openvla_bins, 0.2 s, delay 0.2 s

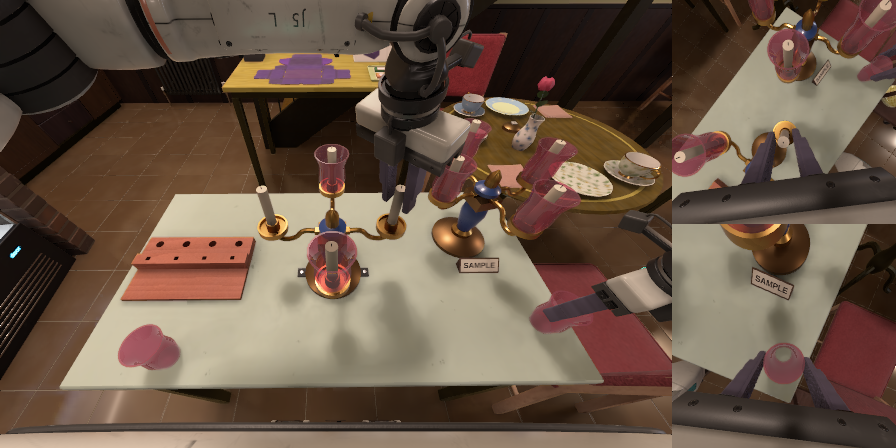R 453 165 472, -4 53 84, 96 -20 17, 68. L 108 -44 418, 15 51 85, 71 54 -45, 31. Base. Head 0 50. Camera 552, 0 -64 -77

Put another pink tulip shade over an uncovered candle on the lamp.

128 128 128 128 128 128 128 128 121 121 128 128 128 61 128 128 128 128 128
